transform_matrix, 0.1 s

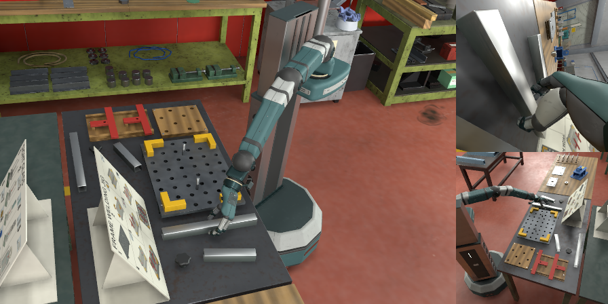R 216 -800 21, -38 -45 -81, 77 -64 0, 50, tips 15 14 124, 24 80 125, 7 80 125. Base. Camera 891 -1678 1196, -47 64 -61, 75 65 10
matrix: 0.518 0.768 -0.377 0.216 0.621 -0.640 -0.452 -0.800 -0.589 0.000 -0.808 0.021; gripper: 0.050; thumb: 0.015 0.014 0.124; index: 0.024 0.080 0.125; middle: 0.007 0.080 0.125
base: 0.000 0.000 0.000

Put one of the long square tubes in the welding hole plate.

matrix: 0.517 0.769 -0.375 0.217 0.621 -0.639 -0.455 -0.800 -0.590 0.002 -0.808 0.019; thumb: 0.015 0.014 0.125; index: 0.024 0.079 0.125
